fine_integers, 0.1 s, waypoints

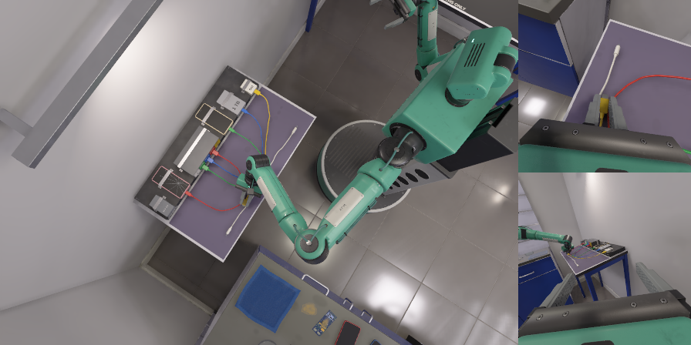R 440 -225 1055, 40 92 -7, 92 -40 -2, 110. L 362 681 870, -22 66 -72, 95 31 0, 16. Base. Camera 244 712 2238, 11 -12 -99, -75 -66 -1
43996,-22475,105482,-15714,-10125,-14457,11000,36240,68054,86974,-14418,-19868,-5793,1580,0,0,0

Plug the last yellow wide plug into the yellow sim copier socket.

44037,-22543,105454,-15703,-10122,-14468,11000,40018,69311,87434,-14415,-19883,-5810,0,11,3,-7
